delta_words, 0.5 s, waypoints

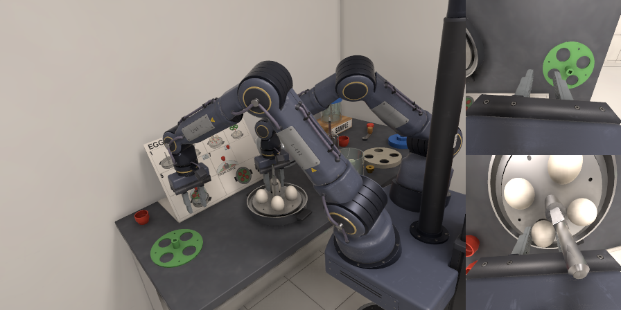R 53 623 974, 0 100 0, -94 0 -33, 42. L -195 547 799, 0 100 0, -86 0 -50, 36. Camera 688, -7 44 89, 99 15 0

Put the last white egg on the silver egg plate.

R right 1 down 8 tipaway 0 open 12 L right 0 tipaway 0
